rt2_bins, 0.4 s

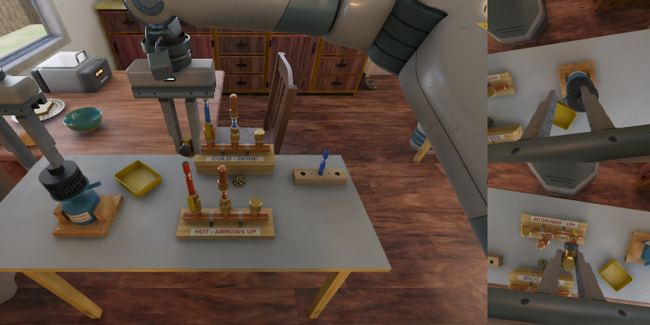R 514 114 279, 0 -1 -100, 1 100 -1, 24. L 497 411 258, 0 0 -100, 0 100 0, 45. Base. Head 0 43. Camera 138 4 588, 73 0 -69, 0 -100 0

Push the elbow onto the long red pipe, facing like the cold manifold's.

0 128 131 122 128 128 128 255 128 128 128 128 128 128 165 128 128 128 128 128
